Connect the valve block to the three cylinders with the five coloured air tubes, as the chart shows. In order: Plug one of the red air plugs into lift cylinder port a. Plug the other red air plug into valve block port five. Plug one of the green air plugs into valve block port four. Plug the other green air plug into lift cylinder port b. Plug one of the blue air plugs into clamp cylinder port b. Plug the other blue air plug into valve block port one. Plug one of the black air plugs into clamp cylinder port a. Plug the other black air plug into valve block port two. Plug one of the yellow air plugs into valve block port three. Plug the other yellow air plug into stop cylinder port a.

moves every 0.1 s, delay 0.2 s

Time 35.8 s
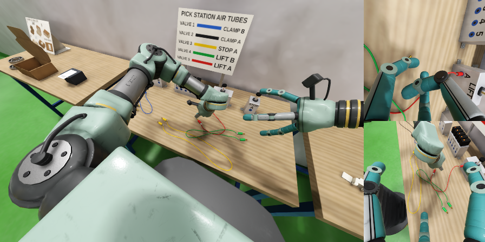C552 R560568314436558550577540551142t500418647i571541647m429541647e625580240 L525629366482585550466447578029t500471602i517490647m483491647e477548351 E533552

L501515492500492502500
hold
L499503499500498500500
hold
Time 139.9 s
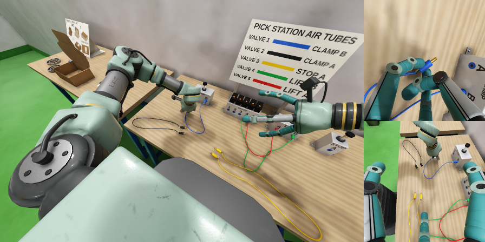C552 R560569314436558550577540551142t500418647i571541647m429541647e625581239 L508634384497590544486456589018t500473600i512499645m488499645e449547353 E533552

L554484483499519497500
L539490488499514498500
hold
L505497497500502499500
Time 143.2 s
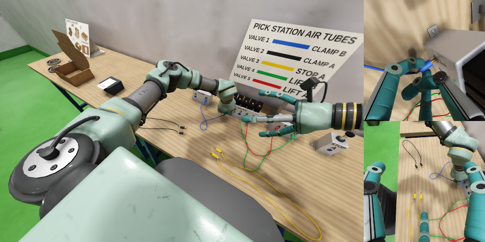C552 R560569314436558550577540551142t500418647i571541647m429541647e624581239 L567636379532591525540463584019t500472600i512499645m488498645e483557348 E533552

hold
L500499501
L501499502501500501500
L502499501504500506500
L503498500508500513500
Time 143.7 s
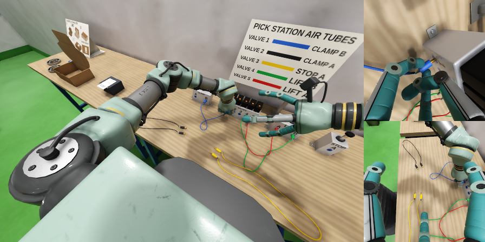C552 R560569314436558550577540551142t500418647i571541647m429541647e624581239 L567636379532591525540463584019t500472600i512498645m488498645e484557348 E533552

L504498500512500518500
L504498500512500518500
L502498502505500507500
L499498503497500495500
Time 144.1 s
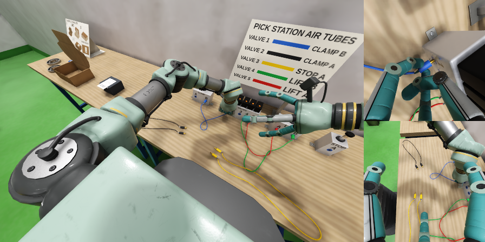C552 R560569314436558550577540551142t500418647i571541647m429541647e625581240 L568636380522592531544462581019t500473600i512497645m489497645e491555346 E533552

L496498505490500485500
L495499505489500482500
L496498504492500486500
L498498502496500492500
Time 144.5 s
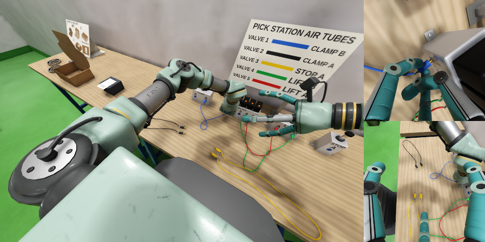C552 R560569314436558550577540551142t500418647i571541647m429541647e624581240 L568636380523593530544462582019t500472600i512496645m489497645e488556347 E533552

hold
L500499500
hold
hold
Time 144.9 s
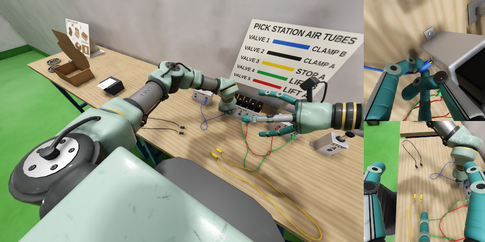C552 R560569314436558550577540551142t500418647i571541647m429541647e625581240 L568636381532591525540463584019t500473600i513497645m489496646e485558348 E533552

Lt500500499i502498499m496497499
Li507496499m493496499
Lt500500501i507496499m493496499
Li508496499m492496499
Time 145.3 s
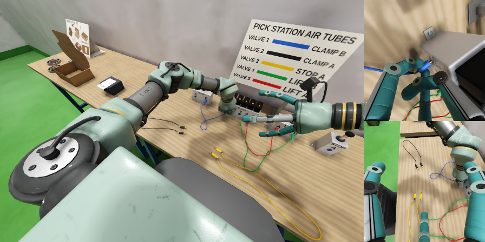C552 R560569314436558550577540551142t500418647i571541647m429541647e625581240 L568636381532591525540463584021t500472600i513496645m487495645e485558348 E533552

Lt500499502i503497501m497497501
Li499498502m501499502
Lt500499501i497499502
Lt500500501i497500502
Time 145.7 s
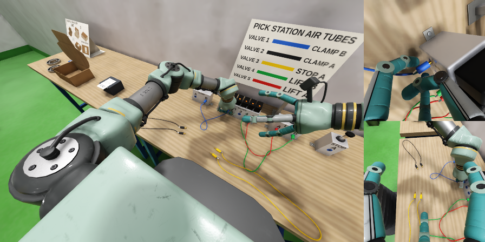C552 R560569314436558550577540551142t500418647i571541647m429541647e624581239 L568636381532591525540463584033t500472601i520491644m480490645e485558348 E533552

Li498500501
Lm501500500
Li499500500
hold
hold
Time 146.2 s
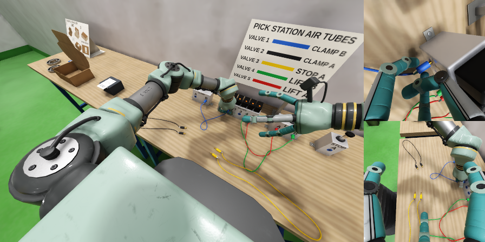C552 R560569314436558550577540551142t500418647i571541647m429541647e624581239 L568636381532591525540463584029t500472602i517491647m483491646e485558348 E533552

hold
hold
hold
L498498499
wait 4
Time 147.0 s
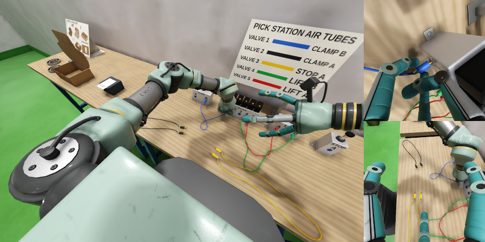C552 R560569314436558550577540551142t500418647i571541647m429541647e624581239 L568636381532591525540463584029t500472603i517491647m483491646e484558348 E533552

L495500494503500498500
L493500489505501496500
L492500487506502495500
L494499489
L496499494502501498500
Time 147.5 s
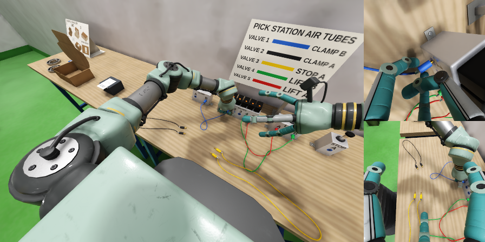C552 R560569314436558550577540551142t500418647i571541647m429541647e624581239 L567636380533590528540460583029t500472602i517491647m483491646e482558349 E533552

hold
hold
hold
hold
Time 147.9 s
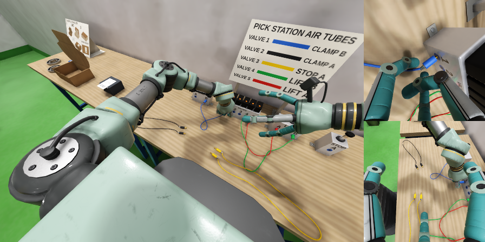C552 R560569314436558550577540551142t500418647i571541647m429541647e624581239 L566636377537588530540456580029t500472603i517491647m483491646e479558350 E533552

Li492504500m508504501
Li489506498m510505499
Li489506497m511506497
Li490506496m510506496
Li489506495m513507494
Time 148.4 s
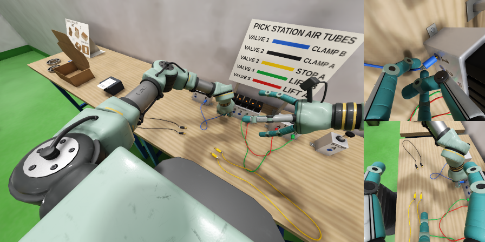C552 R560569314436558550577540551142t500418647i571541647m429541647e624581239 L566636377537588530540456580022t500472603i512493647m488493647e479558350 E533552

Li487506494m514507493
hold
Lt500500498i487504493m513505493
Lt500500497
